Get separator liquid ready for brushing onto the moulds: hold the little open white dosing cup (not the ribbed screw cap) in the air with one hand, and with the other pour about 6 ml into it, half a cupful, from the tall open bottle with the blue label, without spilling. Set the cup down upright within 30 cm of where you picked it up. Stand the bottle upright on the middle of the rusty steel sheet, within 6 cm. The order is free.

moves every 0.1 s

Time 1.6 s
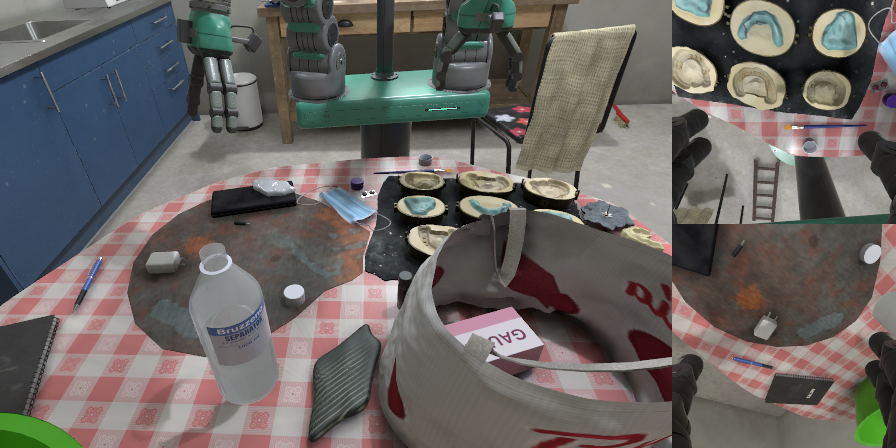C536 R444565415481594472558487419123t500430647i512570648m488570648e477477491 L561570453500600500400500510109t500564646i512438647m488438647e567471508

R493511477489515499500t500503500i500498500m500498500 L492517518500498500500t500497500i500505500m500505500
R493512478488515498500t500507501i500495501m500495501 L493517519500498500500t500494500i500505500m500505500
R493512477488515498500t500497499i500503499m500503499 L492517517500498500500t500497500i500505500m500505500
R494512478488514497500t500495498i500503499m500503499 L492519518501498500500t500493500i500505500m500505500
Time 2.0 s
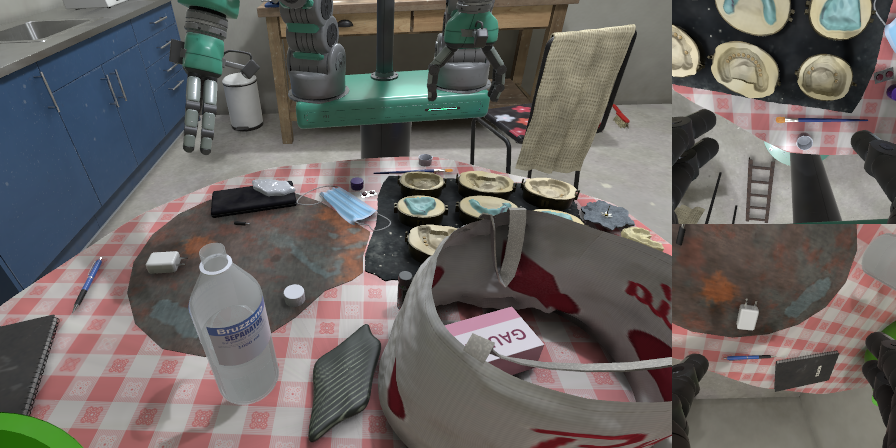C536 R441570404476589462537472412121t500431647i512570648m488570648e478483486 L558578461501600500400501507099t500559646i512443647m488443647e563473513

R495512478488514497500i500504498m500504498 L493519517500498501500t500498500i500505500m500505500
R495513480488514496500t500501500i500500499m500500499 L493518517500498501500t500493500i500505500m500505500
R495512480487513495500t500506501i500496501m500496501 L493519518501497500500t500498500i500505500m500505500
R496512481487513495500t500500499i500499500m500499500 L492519516500497500500t500498499i500505500m500505500
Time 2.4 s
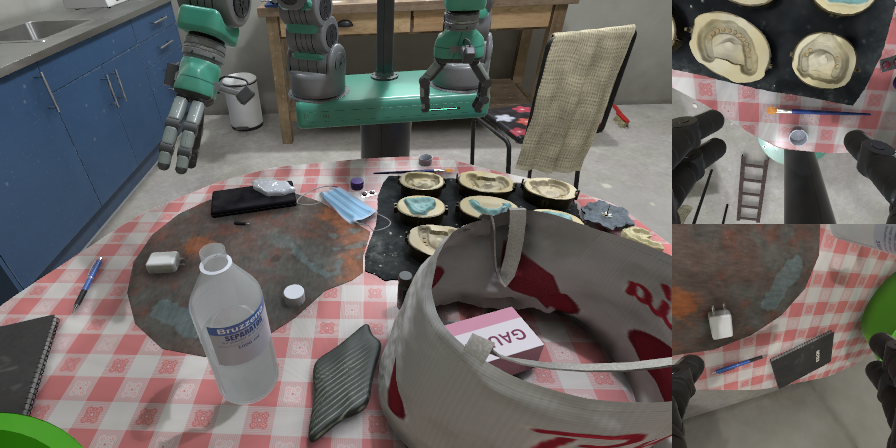C536 R438575395472583452517454413121t500432647i512569647m488569647e479490482 L555586468500600500400500503088t500554646i512449646m488449646e560475516

R497511481487513495500t500498499 L492519517500498500500t500498499i500504500m500504500
R498510481487512494500 L493520517500498500500t500497500i500505500m500505500
R499510481486511493500t500499500 L493519515t500496500
R499510482486511492500 L494519516500498500500t500496500i500505500m500505500
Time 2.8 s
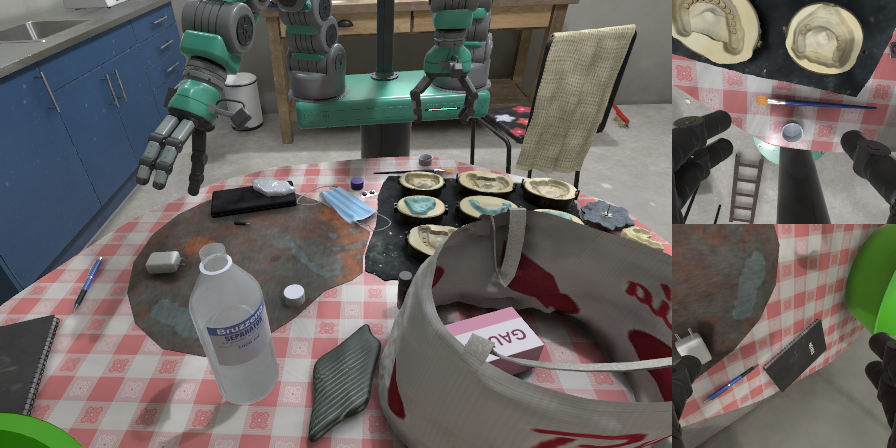C536 R437580387470575441496438422124t500429646i512570647m488570647e480496479 L552595476500600500400500500079t500551645i512454646m488454646e557479519

R500511483487511491500 L494520516500498500500t500495500
R501511484487510491500 L493518515500498500500t500496500i500504500m500504500
R501511485487509491500 L493517514500498500500t500496500i500503500m500503500
R502511485487509490500t500503500i500499500m500499500 L495516513500498500500t500496500i500504500m500504500
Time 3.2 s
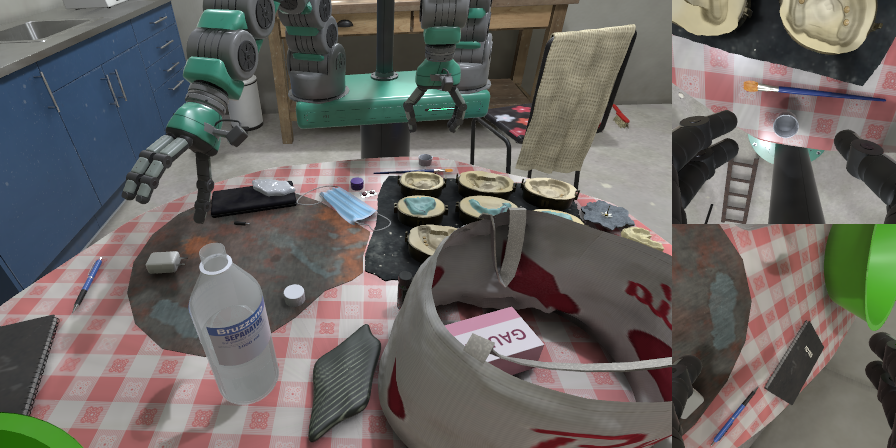C536 R437584380470568433478427435124t500429646i512570647m488570647e479502475 L549602482500600500400500497071t500546645i512458646m488458646e553482520

R504509485487508489500t500506501i500496501m500496501 L495514512t500496500
R505509486487507489500t500502500i500499500m500499500 L496512510500499500500t500495500i500503500m500503500
R505511488487507489500t500499500i500501500m500501500 L496510508t500498500
R505512490488507488500t500497499i500501499m500501499 L497509507500499500500t500492500i500507500m500507500
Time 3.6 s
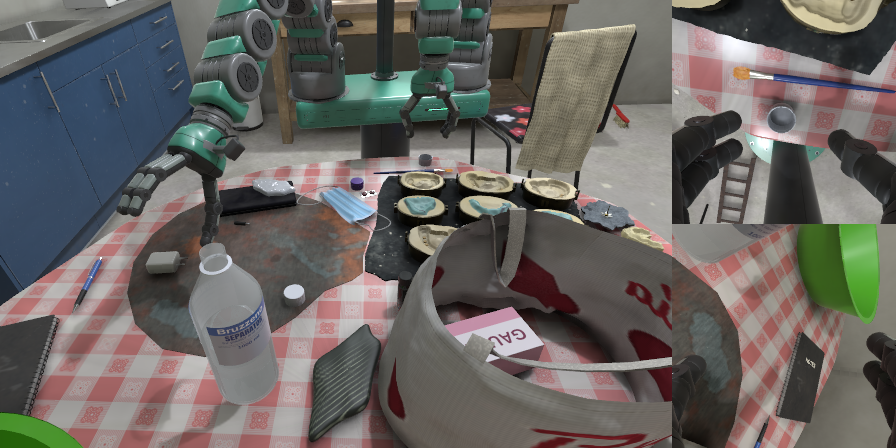C536 R439589373473558423457421456120t500432646i512569647m488569647e472505471 L547608486500600500400500495063t500542645i512461646m488461646e551485521

R507511490488506487500t500498499e474511494 L497508507t500497500i500502500m500502500
R508509490488505486500t500502500i500499500m500499500 L498506506501499500500t500497500i500502500m500502500
R509509490488504486500t500501500 L499504504i500499500m500499500
R509510492489504486500 L499503502i500499500m500499500
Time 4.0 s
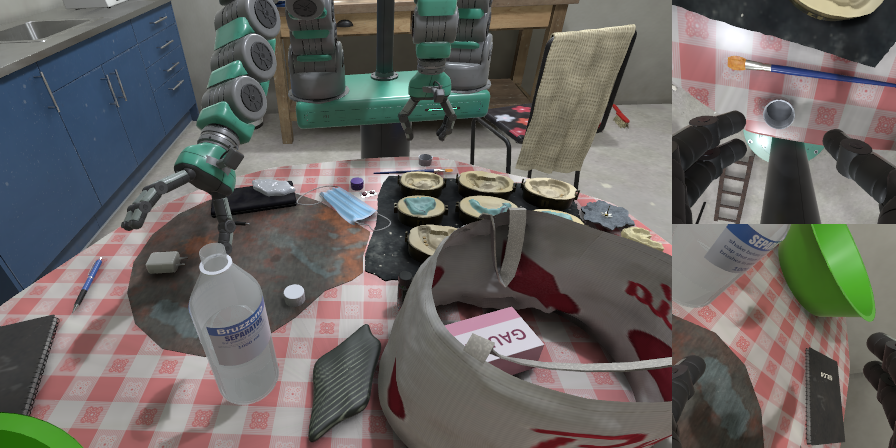C536 R442593369477548415438426474119t500432646i512568647m488568647e460511470 L547611489500600500400500494057t500538645i512464646m488464646e550487521

R510511494490503486500
R510510494490502485500
R510510495490502484500
R511509496490502484500t500502500i500499500m500499500
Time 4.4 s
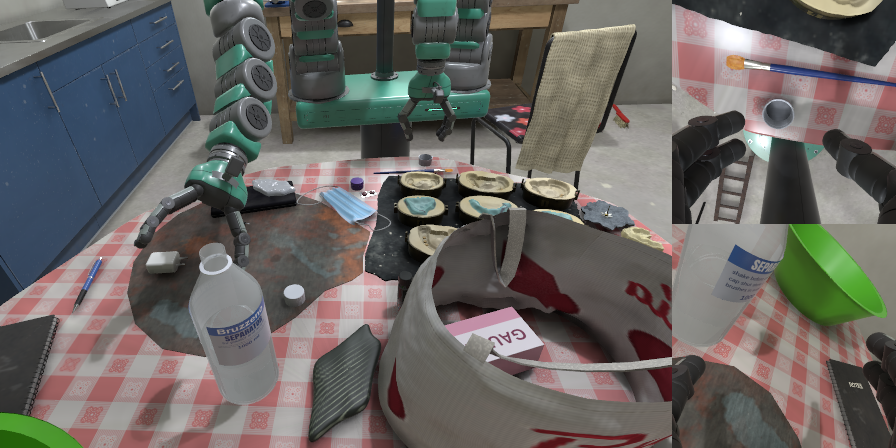C536 R446596366483540410423437486119t500432646i512568647m488568647e449522471 L547611489500600500400500494057t500538645i512464646m488464646e550487521

R512509497491501484500t500506502i500496501m500496501
R512508498491500484500t500501500i500499500m500499500
R512507498491500484500t500498499e490526505
R512507499492500484500t500497499e495519499
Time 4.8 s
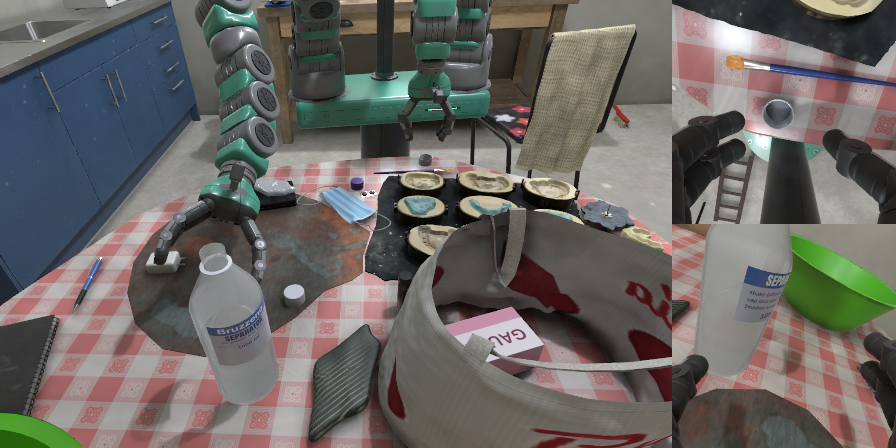C536 R452600364491530405409459496116t500433646i512567647m488567647e444535474 L547611489500600500400500494057t500538645i512464646m488464646e550487521

R514508500493499483500i500501499m500501499e498514495
R514509501493498482500i500500499m500500499e497515496
R515509502494497482500
R515509503495497484500
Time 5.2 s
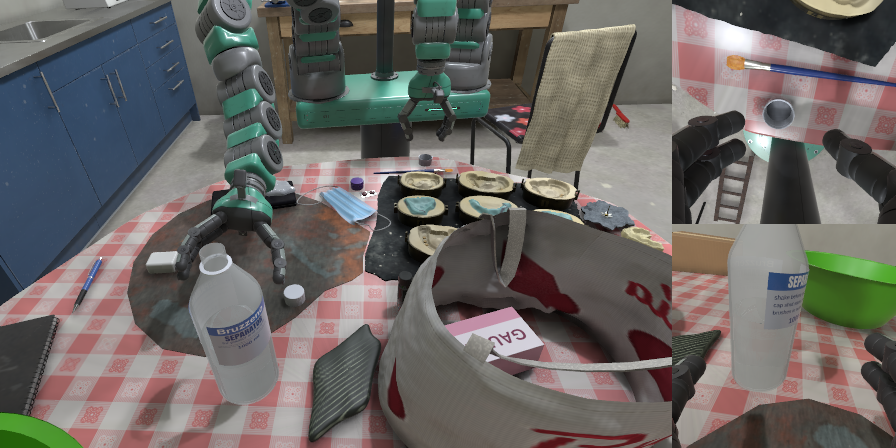C536 R459604365501521402401484496117t500432645i512566646m488566646e443542473 L547611489500600500400500494057t500538645i512464646m488464646e550487521

R513507502495498485500t500501500e500512494
R510505502495498488500e502508492
R507505502497498491500
R503502500
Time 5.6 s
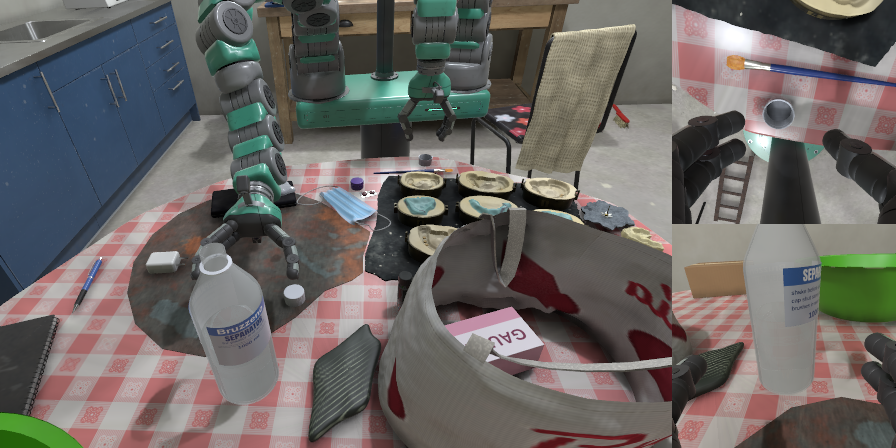C536 R463605365506514401400499494116t500433646i512567646m488567646e443546471 L547611489500600500400500494057t500538645i512464646m488464646e550487521

hold
R500501500500500500500
hold
R500500500i500499500m500499500
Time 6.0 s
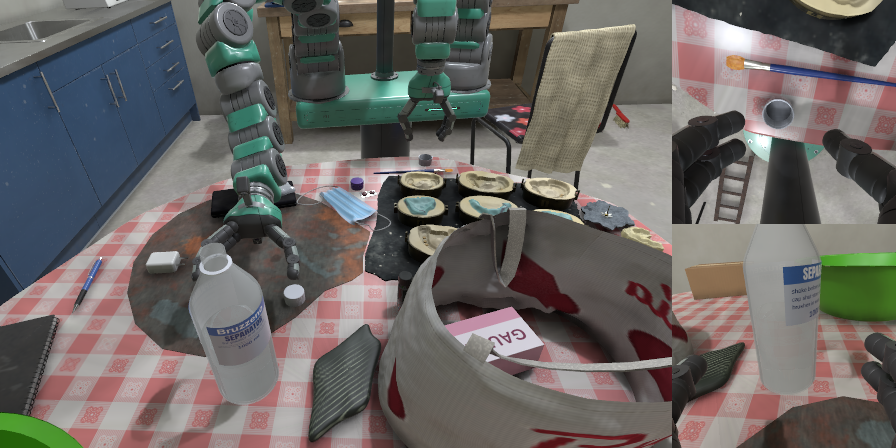C536 R463606365506514401400500494116t500433646i512567646m488567646e443547471 L547611489500600500400500494057t500538645i512464646m488464646e550487521

R500501496 L501502500
R501504491i500498500m500498500 L501507501i500501500m500501500
R502508484t500501500 L501512501t500498500i500502500m500502500
R502510476t500501500 L501516501t500494500i500504500m500504500
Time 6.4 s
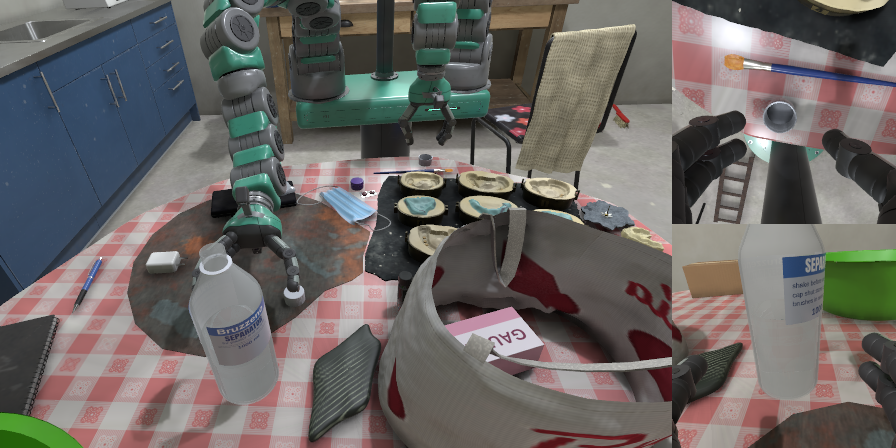C536 R463609360507514401400500493113t500434646i512564646m488564646e446548467 L547615489500600500400500494055t500537645i512465646m488465646e550489519

R502509471t500501501i500498501m500498501 L501518502t500499500i500501500m500501500
R502508469t500505501i500495501m500495501 L501519502t500493499i500505499m500505499
R502507469t500501500i500499500m500499500 L501518501t500498500i500503500m500503500
R503504470t500505501i500496501m500496501 L501516500t500495500i500504500m500504500
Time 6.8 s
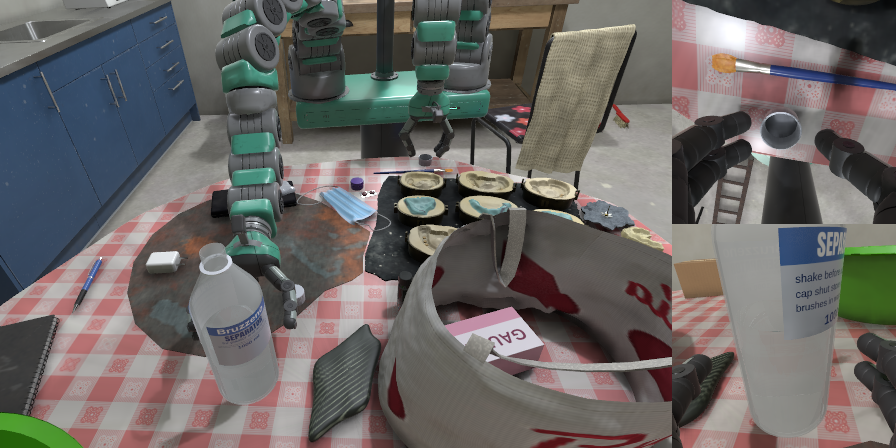C536 R464612346507514401400500493108t500437646i512562647m488562647e455553457 L548623490500600500400500494046t500532645i512469646m488469646e549494514

R502503470t500500499i500499500m500499500 L500513501t500490498i500508499m500508499
R503502472t500503499i500496500m500496500 L500511501t500499500i500501500m500501500
R502500476t500502499 L500507500
R503501483t500504499i500497499m500497499 Li500498501m500498501
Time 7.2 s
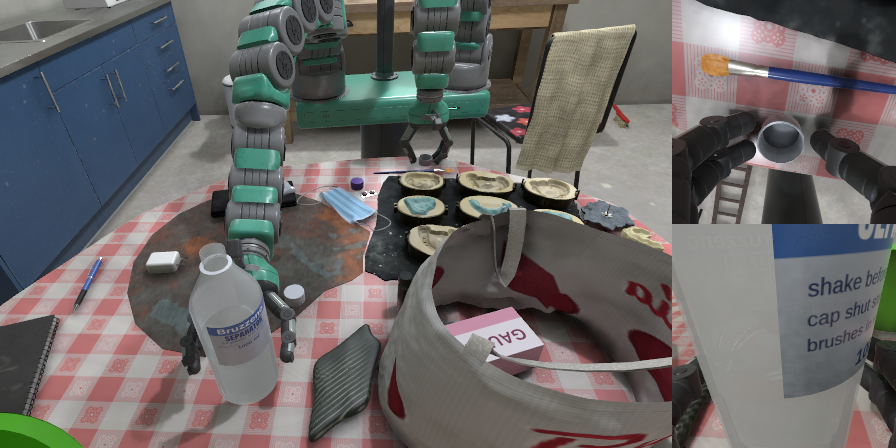C536 R465613335507514401400500493101t500440646i512558647m488558647e463558449 L547627490500600500400500494041t500529645i512471646m488471646e549497510

R501499490t500503500i500496500m500496500
R501500496t500503500i500496500m500496500
Rt500503500i500495500m500495500
Rt500503500i500496500m500496500
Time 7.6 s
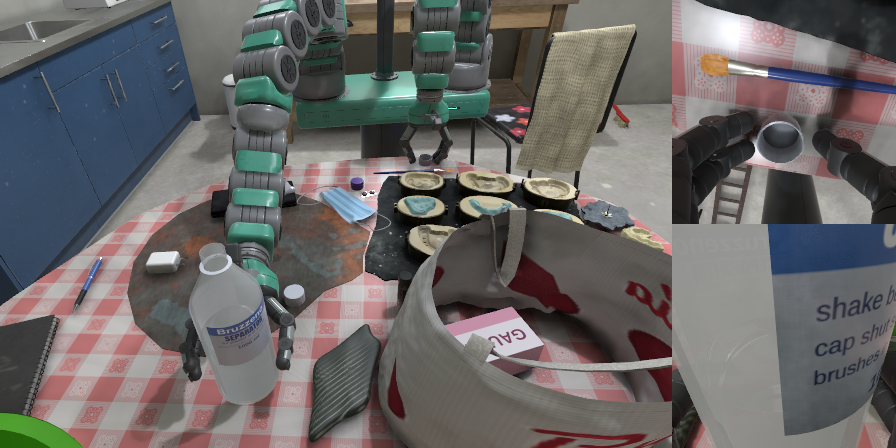C536 R465613333506514401400500494093t500443645i512554647m488554647e465559448 L547627490500600500400500494042t500530645i512471647m488471647e549497510

Rt500504500i500496500m500496500
Rt500504500i500495500m500495500
Rt500504500i500495500m500495500
Rt500503500i500495500m500495500
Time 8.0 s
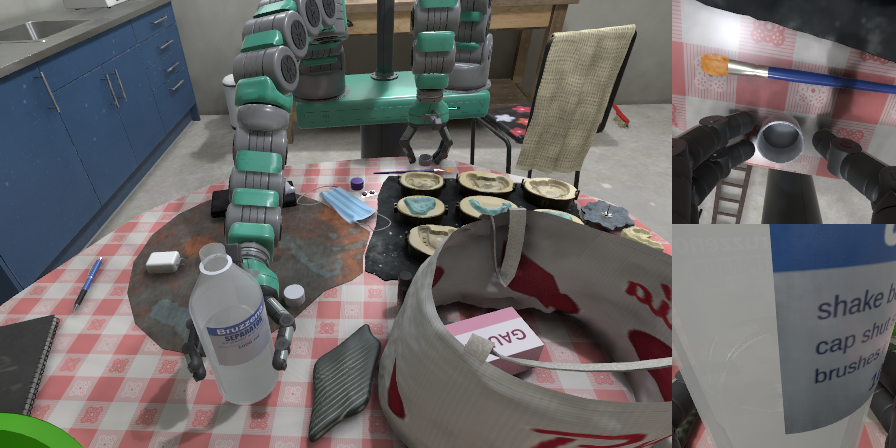C536 R465613333506514401400500494082t500448645i512548647m488548647e465559448 L547627490500600500400500494042t500530645i512471647m488471647e549497510

Rt500503500i500495500m500495500
Rt500504500i500495500m500495500
Rt500504500i500495500m500495500
Rt500504500i500495500m500495500
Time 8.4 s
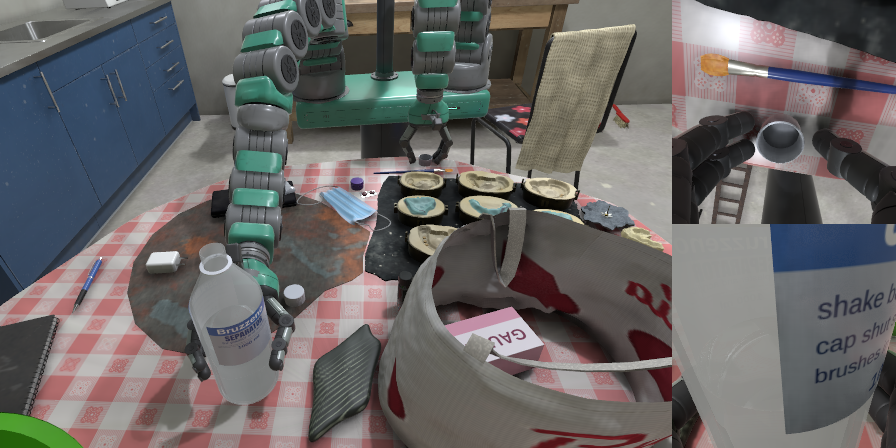C536 R465613333506514401400500494073t500452645i512542647m488542647e465559448 L547627490500600500400500494042t500530645i512471647m488471647e549497510

Rt500504500i500495500m500495500
Rt500504500i500495500m500495500
Rt500505500i500495500m500495500 Lt500499500i500502500m500502500
Rt500499500i500495500m500500499 Lt500496500i500505500m500505500
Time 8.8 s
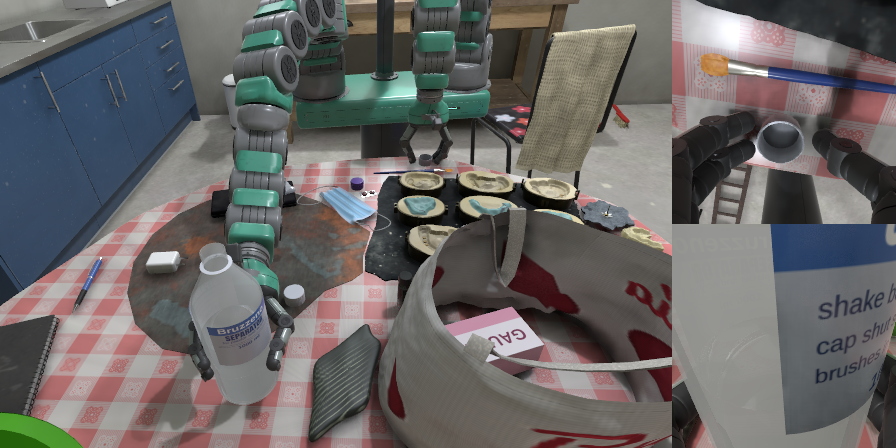C536 R465613333506514401400500494066t500455645i512537647m488539647e465559448 L547627490500600500400500494042t500530645i512471647m488471647e549497510

Rt500499500i500495500m500501500 Li500505500m500505500
Rt500508499i500495499m500494499 Lt500496500i500505500m500505500
Rt500520498i500489498m500486498 Lt500496500i500505500m500505500
Rt500528495i500483496m500480496 Lt500496500i500505500m500505500
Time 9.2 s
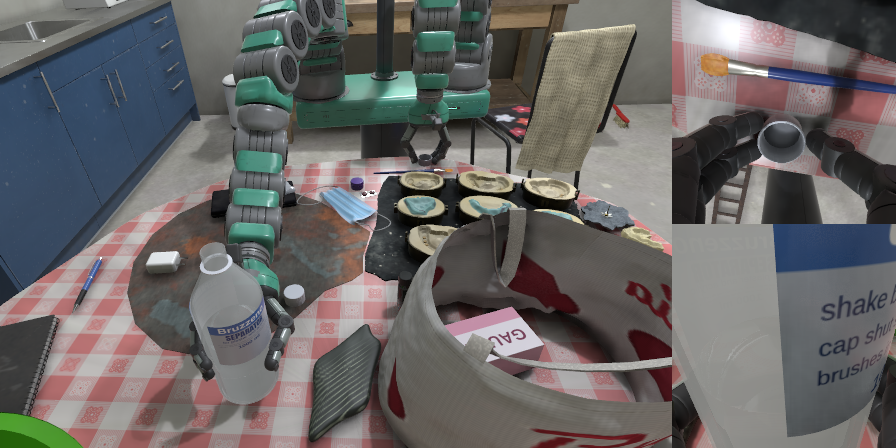C536 R465613333506514401400500494060t500459645i512535646m488537646e465559448 L547627490500600500400500494029t500524645i512478647m488478647e549497510

Ri500482496 Lt500496500i500505500m500505500
Rt500521496i500481496m500480496 Lt500501500i500505500m500505500
Rt500518497m500479496 Lt500499500i500501500m500501500
Lt500495499i500503499m500503499
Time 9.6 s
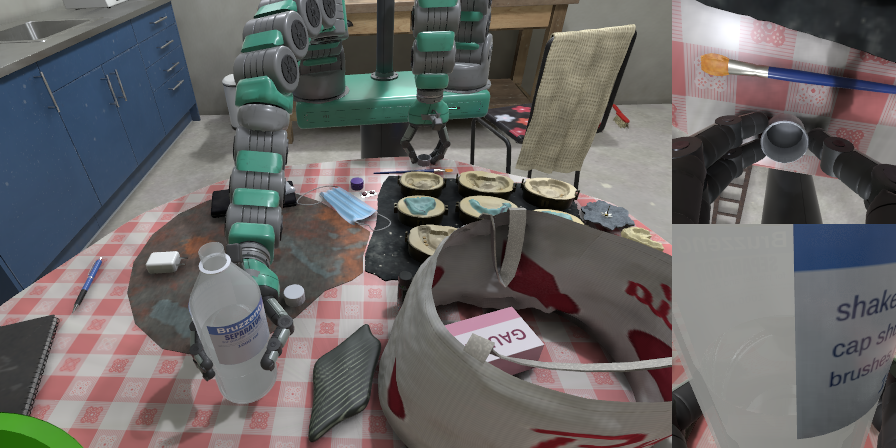C536 R465613333506514401400500494056t500463644i512534646m488537646e465559448 L547627490500600500400500494027t500525645i512480647m488480647e549497510

Lt500493498
Lt500493498i500504498m500504498
hold
Lm500505499
